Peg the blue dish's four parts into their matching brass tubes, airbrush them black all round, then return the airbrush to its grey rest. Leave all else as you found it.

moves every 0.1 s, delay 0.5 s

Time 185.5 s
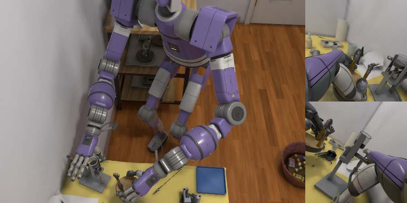C549 R431774398490588453475452416096t547469611i526649590m504653602r482645597e443745516 L469766378424562520533510594070t515497624i520413625m504412625r487406622e572734438

L503504508500497500500
L503503507500497500500
L503503507500497501500
L503503505500497500500
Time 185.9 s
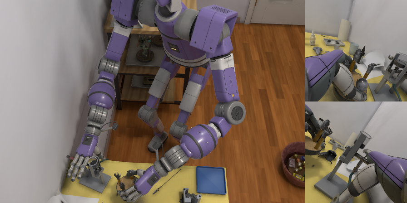C549 R431774398490588453475452416096t547469611i526649590m504653602r482645597e443745516 L470768380422560517528510595070t515497624i520413625m504412625r487406622e572737442

L502502504501497500500
L501501502500497500500
L500501502500497500500
L500501500500497500500
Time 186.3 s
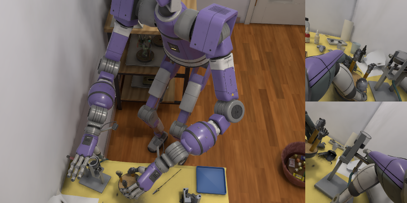C549 R431774398490588453475452416096t547469611i526649590m504653602r482645597e443745516 L471770383421559513524510597070t515497624i520413625m504412625r487406622e573741447

L500501499500497499500
L499500496500497499500
L497499495500497500500
L497498492500497500500
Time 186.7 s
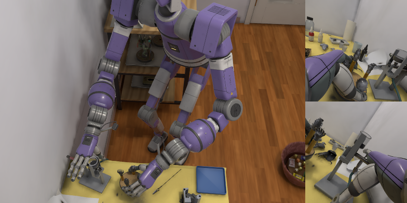C549 R431774398490588453475452416096t547469611i526649590m504653602r482645597e443745516 L472771385420559510520510598070t515497624i520413625m504412625r487406622e573744452

L496497492500497500500
L496497490500497499500
L495496490500497499500
L495495489500497500500
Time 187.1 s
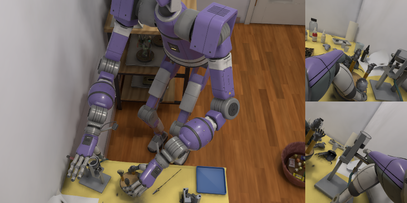C549 R431774398490588453475452416096t547469611i526649590m504653602r482645597e443745516 L472772385419559507516510598070t515497624i520413625m504412625r487406622e571746456

L495495489500497500500
L495494489500497500500
L495493489500497500500t502462496r501507500
L496493490500497500500
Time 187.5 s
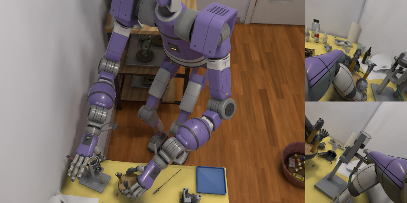C549 R431774398490588453475452416096t547469611i526649590m504653602r482645597e443745516 L471771382419559503511510599070t515497624i520413625m504412625r487406622e567747456

L496493490500497500500
L496493491500497500500
L497493492500496500500
L497493494
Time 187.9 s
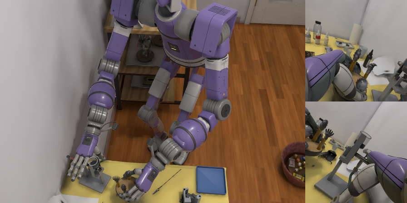C549 R431774398490588453475452416096t547469611i526649590m504653602r482645597e443745516 L469769378419559500507510599070t515497624i520413625m504412625r487406622e562747455

L498493495500497499500
L498494496500497499500
L498495496500496500500
L499496497500497500500
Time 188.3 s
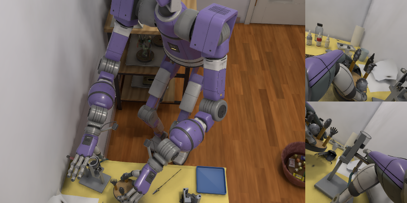C549 R431774398490588453475452416096t547469611i526649590m504653602r482645597e443745516 L467766374419558496503510599070t515497624i520413625m503412625r487406621e558747454

L499496498500497500500
L500497498500497500500
L499498498500497500500
L499499499500497499500e497500502
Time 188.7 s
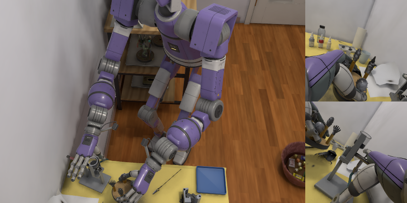C549 R431774398490588453475452416096t547469611i526649590m504653602r482645597e443745516 L466763372419558492498511599070t515497624i520413625m503412625r487406621e555748455

L500499499499497498500e499500501
L500500499499497498500e500500501
L500501499499497498500
L500501500499497498500e500500501
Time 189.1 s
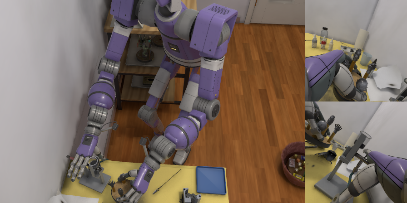C549 R431774398490588453475452416096t547469611i526649590m504653602r482645597e443745516 L466762371419558489494511599070t515497624i520413625m503412625r487406621e552749457

L500502500499497498500
L501504500499497497500e501501501
L501505500499497497500e500501501
L501505499499497496500e500501501
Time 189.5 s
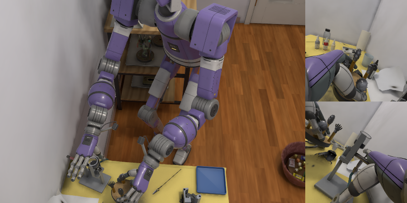C549 R431774398490588453475452416096t547469611i526649590m504653602r482645597e443745516 L466762371421559484490512599070t515497624i520413625m503412625r487406621e551749458

L501505499498497496500e499500501
L501506500498497496500e499500502
L501506500498497496500e499500502
L501505500498497496500e499501501
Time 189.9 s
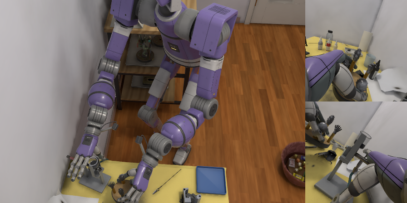C549 R431774398490588453475452416096t547469611i526649590m504653602r482645597e443745516 L466763371423561480486514598070t515497624i520413625m503412625r487406621e550749459

L501504499498497496500e499501500
Le499500500
hold
hold
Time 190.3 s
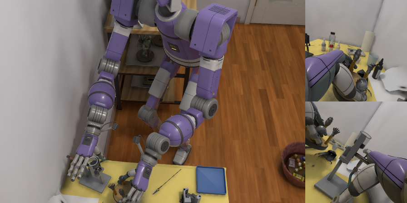C549 R431774398490588453475452416096t547469611i526649590m504653602r482645597e443745516 L467765371427564475482517597070t515497624i520413625m503412625r487406621e550749460

hold
L500501499499499499500t502462496m501514498e500500499
L500502499499498498500e500500499
L501502499499497497500e499500499
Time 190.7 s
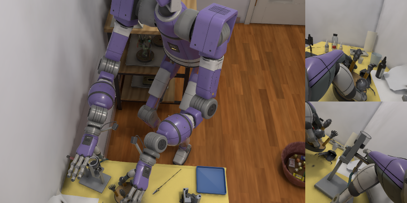C549 R431774398490588453475452416096t547469611i526649590m504653602r482645597e443745516 L468767371431567471479520596070t515497624i520413625m503412625r487406621e549750460

L501500499498497497500e499500499
L500500499498497498500e499500499
L500499499499497499500e499499498
L500499499500497499500e500499498
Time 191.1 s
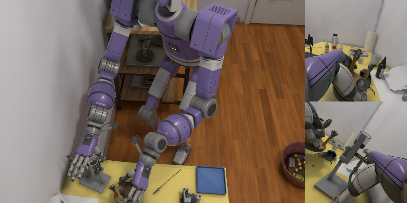C549 R431774398490588453475452416096t547469611i526649590m504653602r482645597e443745516 L468767371432567470479521595070t515497624i520413625m504412625r487406621e549750460

L500499499499497499500e500499498
L500500500499497500500e500500498
L500499501500497501500e501500499
L500499501500496501500e501500499
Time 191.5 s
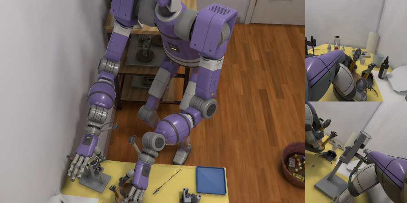C549 R431774398490588453475452416096t547469611i526649590m504653602r482645597e443745516 L468768370435568466476524594070t515497624i520413625m504412626r488406621e549750460

L500500502500496501500e501499499
L501500504501497502500e503500501
L502500505501497503500e504501503
L503501508501497503500e506502504
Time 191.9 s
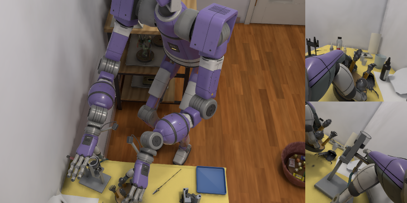C549 R431774398490588453475452416096t547469611i526649590m504653602r482645597e443745516 L468768370437568463472525593070t515497624i520413625m504412626r488406621e549750460

L503501510501497503500e507503505
L504501512501497503500e507503506
L504500512501497503500e508503507
L504501512502497503500e508502506
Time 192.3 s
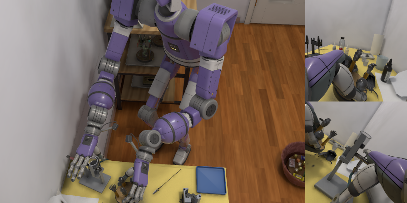C549 R431774398490588453475452416096t547469611i526649590m504653602r482645597e443745516 L469768371437566459466524591070t515497624i520413625m504413626r488406621e549749460

L504501512502497503500e508502506
L503500510501497503500e505502507
L502499506501497503500e501502507
L500499504502497503500e500501504
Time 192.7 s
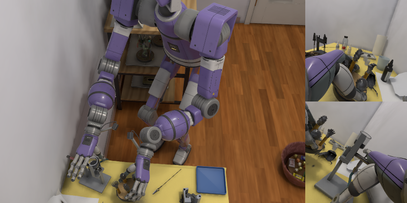C549 R431774398490588453475452416096t547469611i526649590m504653602r482645597e443745516 L470768375436563457461522590070t515497624i520413625m504412626r488406621e552751462

L500499502502497503500e501500500
L499498500501497503500e500499496
L498497498501497502500
L497496495501497501500e497497492
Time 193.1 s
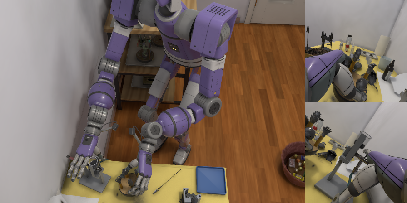C549 R431774398490588453475452416096t547469611i526649590m504653602r482645597e443745516 L472768380435561455456518588070t515497624i520413625m504412626r488406621e555752465

L496495493501497501500e497496488
L495494490500497501500e496494484
L494494488501497501500e492495487
L494492486501497501500e489496490
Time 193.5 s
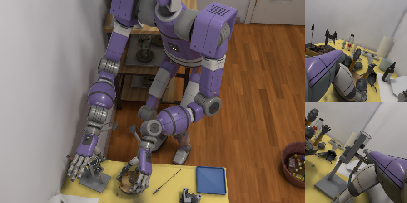C549 R431774398490588453475452416096t547469611i526649590m504653602r482645597e443745516 L472768382434559453452514586070t515497624i520413625m504412626r488406621e554752466

L494493487501497500500e488496492
L494493488500497500500e489495490
L495495489500497500500e492494489
L496497491500497499500t503462496m500514497r500507500e494495490
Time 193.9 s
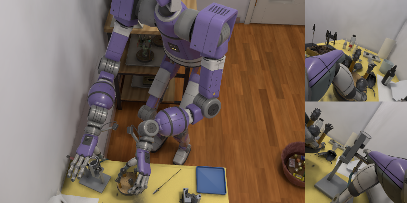C549 R431774398490588453475452416096t547469611i526649590m504653602r482645597e443745516 L470766379435558451448513584070t515497624i520413625m504412626r488406621e553750462

L497498493500497499500e495495491
L498500496500497500500e496496492
L499501497500496500500e497497493
L499502498500496500500e497497494
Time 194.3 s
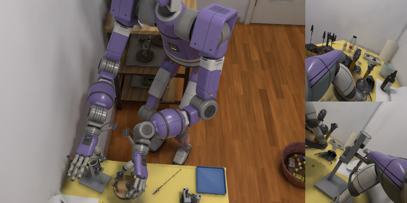C549 R431774398490588453475452416096t547469611i526649590m504653602r482645597e443745516 L468763374436557448444511582070t515497624i520413625m504412626r488406621e548748457

L499503498500497500500e497497495
L499503499500497500500e497498498
L500505500500497499500
L500504502500497499500
